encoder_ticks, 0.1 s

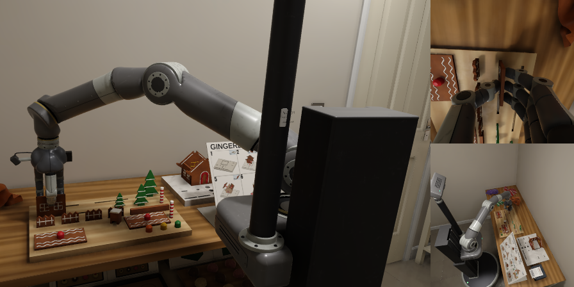R joints -51 60 1 54 -26 73 28, 544 573 87, 10 1 -99, 99 10 10, 2, tips 0 -14 175, 30 11 178, 0 11 178, -30 11 178. Torso joints 803. Base. Camera -630 497 594, 90 -36 -26, -35 -93 7
1469,2732,2058,2662,1752,2880,2365,2,0,-14,175,30,11,178,0,11,178,-30,11,178,803,0,0,2048

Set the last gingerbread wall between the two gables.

1468,2729,2057,2661,1751,2884,2363,0,0,-3,170,30,7,176,0,6,176,-30,5,176,803,0,0,2048
